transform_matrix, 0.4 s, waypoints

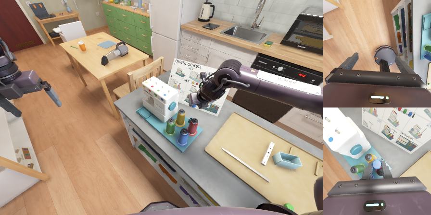R 572 -220 241, 47 3 -88, 6 -100 0, 27. L 467 384 397, -4 0 -100, 29 -96 -1, 110. Base. Head -6 48. Camera 134 -7 730, 66 -6 -75, -10 -100 0
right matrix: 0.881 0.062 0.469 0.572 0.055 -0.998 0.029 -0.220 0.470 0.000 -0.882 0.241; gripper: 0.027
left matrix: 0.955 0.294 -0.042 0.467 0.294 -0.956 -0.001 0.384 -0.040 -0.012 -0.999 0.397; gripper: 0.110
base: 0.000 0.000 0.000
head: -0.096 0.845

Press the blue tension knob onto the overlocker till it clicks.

right matrix: 0.845 0.282 0.453 0.636 0.249 -0.959 0.132 -0.146 0.472 0.002 -0.881 0.273; gripper: 0.001
left matrix: 0.955 0.294 -0.042 0.466 0.294 -0.956 -0.002 0.384 -0.041 -0.011 -0.999 0.397
